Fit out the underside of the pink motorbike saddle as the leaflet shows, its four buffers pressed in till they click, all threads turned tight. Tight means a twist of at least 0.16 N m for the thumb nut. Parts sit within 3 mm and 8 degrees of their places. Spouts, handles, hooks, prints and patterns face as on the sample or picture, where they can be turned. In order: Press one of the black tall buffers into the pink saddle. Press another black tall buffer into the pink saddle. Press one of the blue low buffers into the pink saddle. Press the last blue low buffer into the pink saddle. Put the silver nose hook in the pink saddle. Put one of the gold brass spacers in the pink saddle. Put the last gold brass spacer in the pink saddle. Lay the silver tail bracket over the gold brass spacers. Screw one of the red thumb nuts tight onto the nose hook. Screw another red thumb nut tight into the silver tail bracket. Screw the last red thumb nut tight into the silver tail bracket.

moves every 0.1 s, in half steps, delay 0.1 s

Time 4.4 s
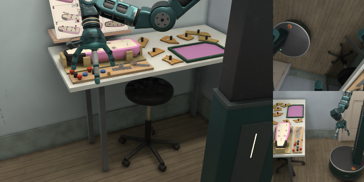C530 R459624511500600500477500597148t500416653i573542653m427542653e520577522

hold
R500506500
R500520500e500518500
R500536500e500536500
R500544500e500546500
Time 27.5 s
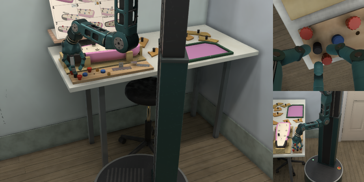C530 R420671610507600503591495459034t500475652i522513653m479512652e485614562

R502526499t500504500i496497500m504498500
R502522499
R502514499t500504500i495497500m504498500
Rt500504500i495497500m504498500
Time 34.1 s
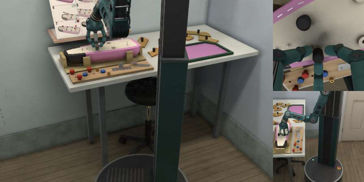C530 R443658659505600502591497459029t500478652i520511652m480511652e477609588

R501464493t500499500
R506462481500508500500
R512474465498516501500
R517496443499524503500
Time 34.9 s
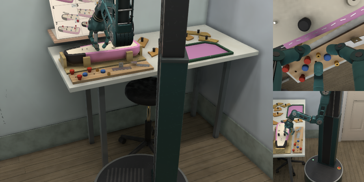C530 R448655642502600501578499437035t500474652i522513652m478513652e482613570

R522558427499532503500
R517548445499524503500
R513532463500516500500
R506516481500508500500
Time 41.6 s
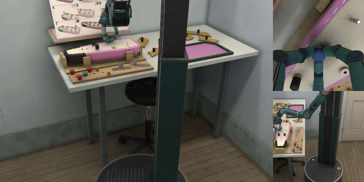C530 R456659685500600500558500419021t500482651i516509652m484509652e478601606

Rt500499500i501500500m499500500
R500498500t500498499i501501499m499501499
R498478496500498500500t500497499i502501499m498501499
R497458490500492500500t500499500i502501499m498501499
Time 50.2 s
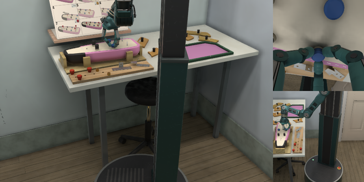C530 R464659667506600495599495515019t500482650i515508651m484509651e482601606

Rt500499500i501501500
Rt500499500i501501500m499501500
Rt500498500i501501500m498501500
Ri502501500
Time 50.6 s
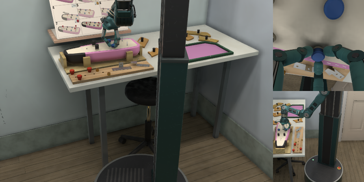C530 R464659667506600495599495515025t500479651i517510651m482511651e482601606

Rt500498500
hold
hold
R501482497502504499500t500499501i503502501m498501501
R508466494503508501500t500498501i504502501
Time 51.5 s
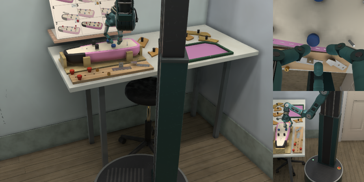C530 R470653663505600498600495498035t500474652i522513652m478513652e484605600

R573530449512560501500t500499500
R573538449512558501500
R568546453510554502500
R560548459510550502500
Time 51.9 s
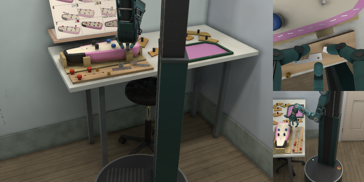C530 R486659652504600504590498456036t500474652i523513652m478513652e488612580

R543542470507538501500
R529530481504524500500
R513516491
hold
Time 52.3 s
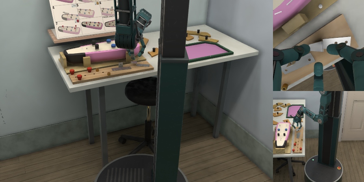C530 R494667646504600508576502435036t500473652i523513652m478513652e487613568

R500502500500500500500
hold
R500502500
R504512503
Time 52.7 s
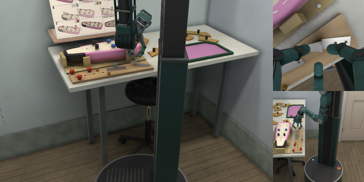C530 R495668646504600508576502435036t500473652i523513652m478513652e487614567

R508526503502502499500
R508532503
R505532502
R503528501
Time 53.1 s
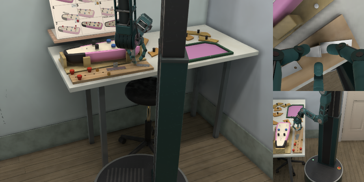C530 R496673647504600509575502434036t500473652i523513652m478513652e487613567

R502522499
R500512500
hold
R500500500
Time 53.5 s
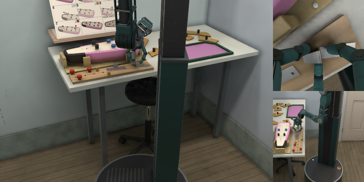C530 R496677647504600508575502434036t500473652i523513652m478513652e487613568

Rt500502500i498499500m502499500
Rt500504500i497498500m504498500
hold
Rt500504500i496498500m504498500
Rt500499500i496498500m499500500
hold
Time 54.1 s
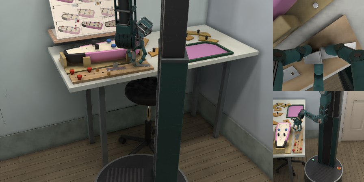C530 R496677647505600509575502434030t500477652i520511652m480511652e487613568

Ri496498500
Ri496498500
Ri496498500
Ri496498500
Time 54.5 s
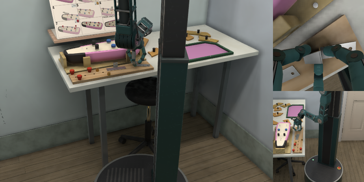C530 R496677647505600509575502434028t500475652i516509652m479512652e487613568

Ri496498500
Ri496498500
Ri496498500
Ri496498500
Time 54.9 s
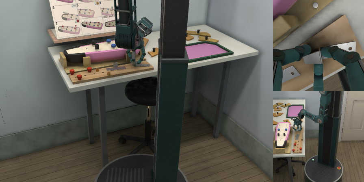C530 R496677647505600509575502434025t500475652i512507652m479512652e487613568

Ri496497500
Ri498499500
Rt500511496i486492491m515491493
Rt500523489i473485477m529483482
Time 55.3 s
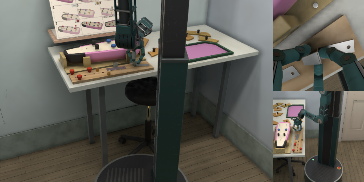C530 R496677647505600509575502434023t500475652i508505653m479512652e487613568

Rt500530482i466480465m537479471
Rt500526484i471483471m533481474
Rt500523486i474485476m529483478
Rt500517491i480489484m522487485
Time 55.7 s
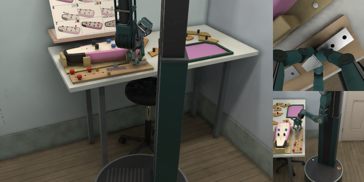C530 R496677647504600509575502434009t500482650i503501648m485509649e487613568

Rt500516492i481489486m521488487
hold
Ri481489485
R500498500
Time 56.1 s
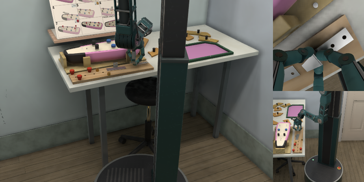C530 R496677647504600509575502434010t500481650i503502649m485509650e487613568

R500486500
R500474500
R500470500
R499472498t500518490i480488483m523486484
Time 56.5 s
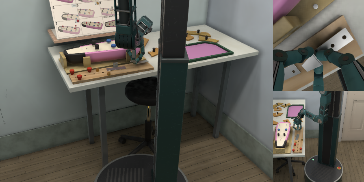C530 R496674647504600509575502434010t500481650i503502649m485509650e487613568

R499482498t500521488i477486480m526485481
Rt500524485i474484476m529483477
Rt500525484i473484474m531482475
Ri473484474
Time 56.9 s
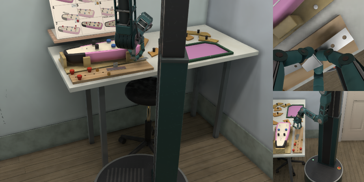C530 R496670647505600509575502434009t500482650i503502649m485509650e487613567

R498498501i473484475
R481490503501500502500
R460480504501502502500
R436470507502502504500
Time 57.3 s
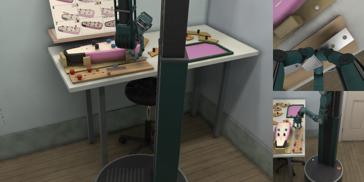C530 R495670647504600509575503434009t500482649i503502648m485508649e487613567

R419462508504502503500
R411460510504502503500
R410460508503500505500
R410460511503500505500i474484476
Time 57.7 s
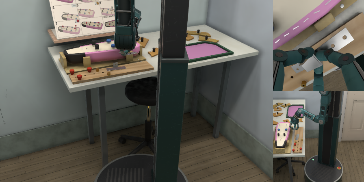C530 R479662649503599510574505433009t500482649i503502648m485508649e485614566

R410462511504498505500
R407464510504498505500
R409466509503498505500
R407468510503498505500
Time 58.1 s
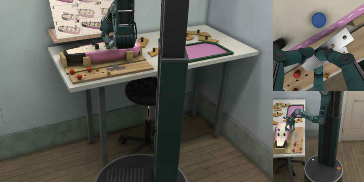C530 R459654651499599513574509434009t500482649i503502648m485508649e484613569

R407470510504496505500
R405474511i474484476
R404480509503500505500t500525484i474484477
R404488509503504505500
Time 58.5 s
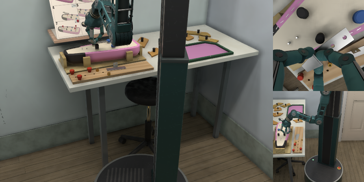C530 R438648654497599515575512435009t500482649i503502648m485508649e479612576

R409498509503506505500
R423512507503508505500i474484477
R444526503503508505500i475484477
R468534502502506504500i475484477
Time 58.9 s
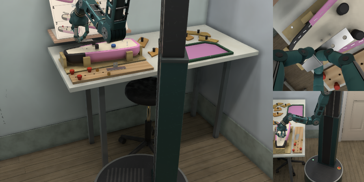C530 R419648655494598517572516432009t500482649i503502648m485508649e472610581

R487532502501504502500i475484477
R496520500i475484477
Ri475484478
Ri475484478
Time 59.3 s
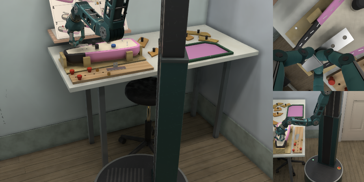C530 R414654656493598518569518430009t500482649i503502648m485508649e470610582

Ri475484478
R502500499i475484478
R503506501498500501500i475484478
R504512503496500500500i475484478
R501512502496500500500i475484478
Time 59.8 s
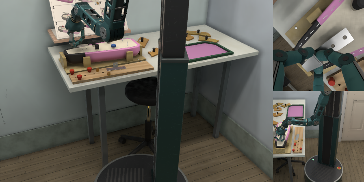C530 R414655656493598517569518430009t500482649i503502648m486508649e470610582

R500510500i475484478
R500508500i475484479
R500508500i475484479
R500508500i475484479
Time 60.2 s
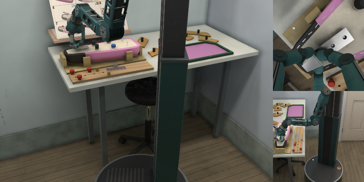C530 R414657656493599515569516430009t500482649i503502649m486508649e470610582

R500508500i475484479
Ri476484479
Ri476484479
Ri476484479
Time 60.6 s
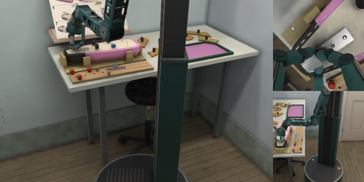C530 R414659656493599515569516430009t500482649i503502649m486508649e470610582

Ri476484479m531483475
R499500498t500520488i481487485m525486482
R496500497t500507497i493495496m509495496
R496502495t500499500i500500501m500500501
R493500495t500499500i501501500m499501500
R490502494t500499499i501501499m499501499
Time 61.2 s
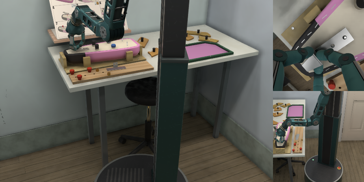C530 R414659656493599516569516430011t500481650i504502650m485509650e470610582

R489500492t500499499i501501499m499501499
R490500494t500494500i506504500m495503500
R493500495t500489502i515509501m491505501
Rt500491502i520512501m490506501
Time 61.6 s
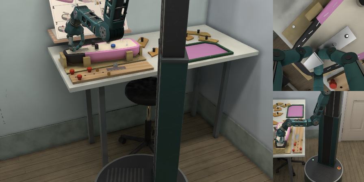C530 R413660655493599516569516430019t500478650i508505650m482511651e470610582

Rt500496502i516509502m491505502
Rt500501501i507504502m498501501
Rm502499501
hold
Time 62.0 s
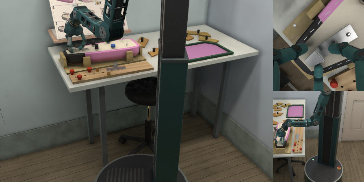C530 R412660654493599516569516430045t500470652i526515652m472516652e469610582

hold
R507486496499492498500
R515472490499484498500
R534474474496480497500
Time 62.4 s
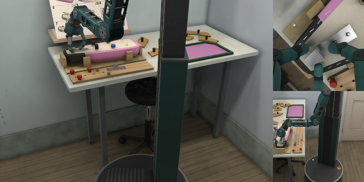C530 R413658654493599515571516431042t500471652i525515653m475515653e470610582

R554486460495478494500t500502500i497498500m503498500
R566502448493492495500t500504500i495497500m505497500
R571516441489508496500t500504500
R573528440488514495500t500502499i496498498m504498498
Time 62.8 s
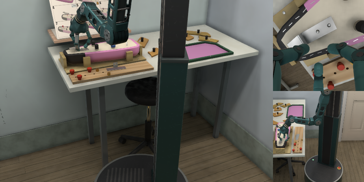C530 R423655646494599511579512440037t500473652i523513653m477513653e476612575

R571534441488514495500t500512496i485491493m515491493
R568538444490508494500t500502500i497498499m503498499
R562542449491504495500t500508497i489494495m511494495
R545538465494500496500t500495503i507504504m492504504
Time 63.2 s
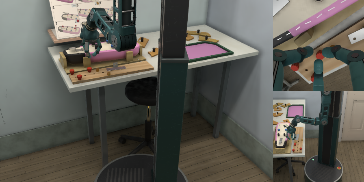C530 R438662633498600504574504433016t500481650i513507649m487507649e485614562

R527530478t500496502i507504503
R511516490
R504506498499500498500
hold
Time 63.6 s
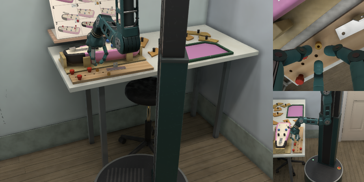C530 R445668627500600501574501433028t500477652i519511652m481511652e488613556

hold
R500512500
R500526500
R500532500498500501500
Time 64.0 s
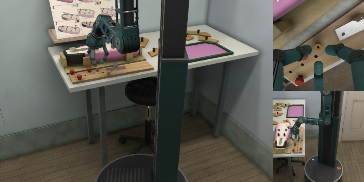C530 R445670628500600500574500433030t500477653i520512652m480512653e488613556

R498532501t500503500i498499500m503498500
R499528503t500505500i496498500m505497500
R500522500t500505500
R500512500t500505500i496498500m505497500
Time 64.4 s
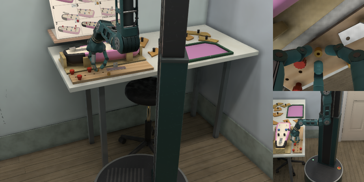C530 R445676628500600500574500433026t500479653i519511652m482511653e487614557

Rt500505500i496498500m505497500
R500500500t500505500i496498500m505497500
Rt500505500i496498500m505497500
Rt500500499i496498500m501500499
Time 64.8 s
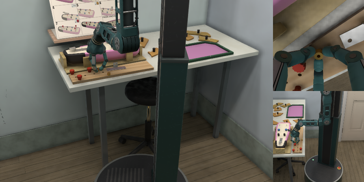C530 R445678628500600500574500433015t500485653i515508652m487508653e487614557

Rt500512494i486492492m516491491
Rt500523485i472484479m529483477
Rt500532478i464479467m538478465
R500496500t500528482i468482473m534480470
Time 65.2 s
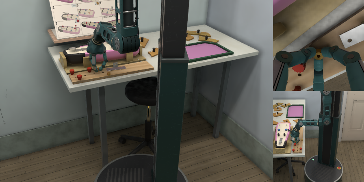C530 R445678628500600500574500433011t500486652i512507652m489507653e487614557

R501478502t500522488i475485481m528484479
R503456505t500521488
R510436520
R516424537
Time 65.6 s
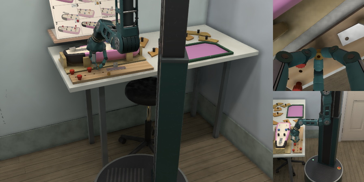C530 R446673628500600500574500433010t500487652i512507651m489506652e487614557

R526428557
R533438571t500525485i472484477m531482475
R537450580t500524485i472484478m530482476
R537462584t500522487i475485481m527484479
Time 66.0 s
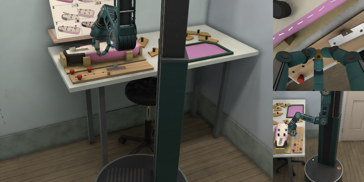C530 R451658639500600500574500432010t500487652i512507651m489506652e484614566

R541472587m527484479
R541476589m527484479
R541482589
R541486589
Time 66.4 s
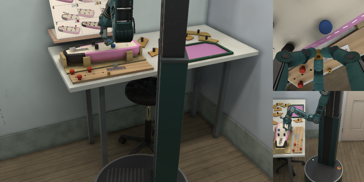C530 R459651658500600499574500433010t500487652i512507651m489506652e482611583

R540490590t500523486i473485480m529483477
R540492592502500499500m529482477
R541496589
R539498583t500526484i470483476m532481473
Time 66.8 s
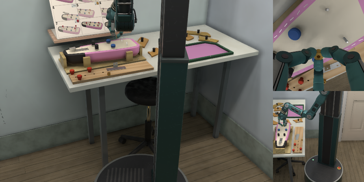C530 R468649678500600499574500433010t500487652i512507651m489506652e484604601

R529500564t500528481i467481472m535479469
R521500543t500530480i466480470m536478467
R510500520
Rt500525485i471483477m531481474
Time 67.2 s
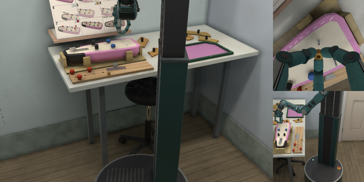C530 R475649692500600499574500433010t500487652i512507651m489506652e486596615

R499500498t500521488i475486482m527483479
Rm527483479
R500502500m527483479
R498516501
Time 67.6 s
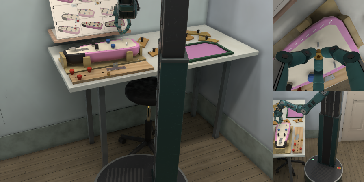C530 R475649693500600500574500433010t500487652i512507651m489506652e487595615

R497530499
R497528499
R497520499m527483479
R500518500m527483479
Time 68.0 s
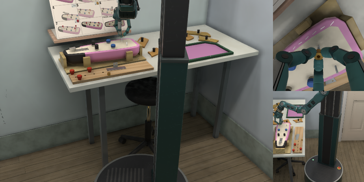C530 R475654693500600500574500433010t500487652i512507651m489506652e486595615

R502524499m527483479
R500526500m527483479
R500524500m527483479
R500514500m527483479
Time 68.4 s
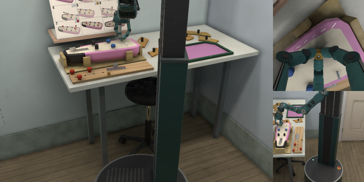C530 R475659693500600500574500433010t500487652i512507651m489506652e486595615

Rm527483479
Rm527483479
Rm527483479
Rt500517491i481489487m521486485
Rt500506497i493496496m508495496
